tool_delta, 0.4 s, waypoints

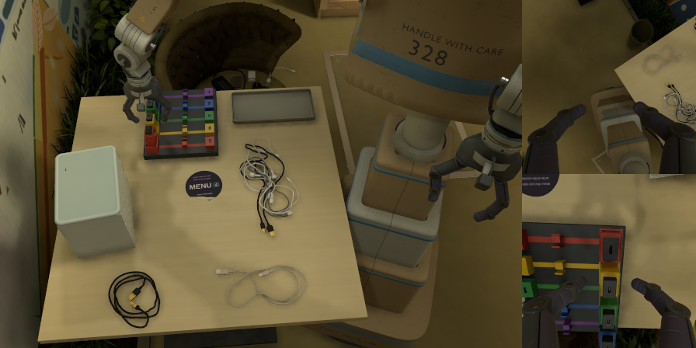R -294 1031 905, 0 100 0, -100 0 -7, 59, tips 0 -38 146, 0 38 146. L 344 713 436, -13 98 -15, -89 -4 45, 63, tips 0 41 146, 0 -38 147. Base. Camera 1124, 1 82 57, 100 -1 0

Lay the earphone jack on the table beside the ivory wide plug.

R505490457504502496501t500500500i500500500 L487491572493539530497t500498500i500501500
